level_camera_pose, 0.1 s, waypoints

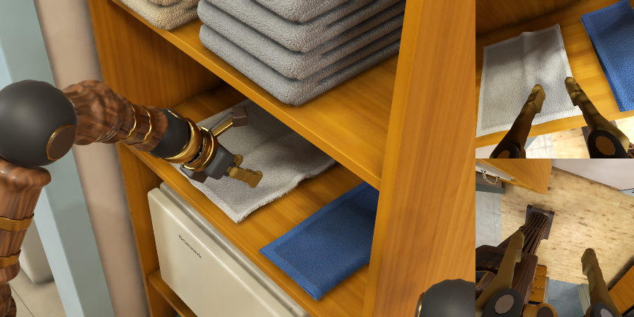R 172 737 359, 0 100 0, 63 0 -77, 100. L -21 830 876, 53 75 40, 61 -1 -79, 37. Camera 2137, -2 68 74, 100 4 0
R543684340500600500563500423100 L495708469553575540561499421037

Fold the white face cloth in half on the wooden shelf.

L496714462553574542563499422037
